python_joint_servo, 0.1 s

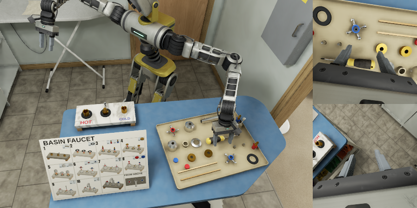R joints 138 65 -124 103 -79 70 21, 498 -318 296, 46 12 -88, 24 -97 0, 52. L joints 100 114 -105 92 -105 69 30, 244 677 85, 17 26 -95, 76 -65 -4, 68. Torso joints 436. Base. Camera 922 748 1040, -52 -38 -76, -63 77 5
right.servo_j([2.414, 1.130, -2.158, 1.792, -1.373, 1.218, 0.359])
right.gripper.move(0.052)
left.servo_j([1.737, 1.987, -1.839, 1.605, -1.834, 1.206, 0.532])
left.gripper.move(0.068)
torso.move(0.436)
base.move(0.000, 0.000, 0.000)

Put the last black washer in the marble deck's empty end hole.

right.servo_j([2.413, 1.130, -2.159, 1.794, -1.375, 1.216, 0.360])
left.servo_j([1.784, 1.980, -1.879, 1.429, -1.818, 1.146, 0.441])
torso.move(0.437)
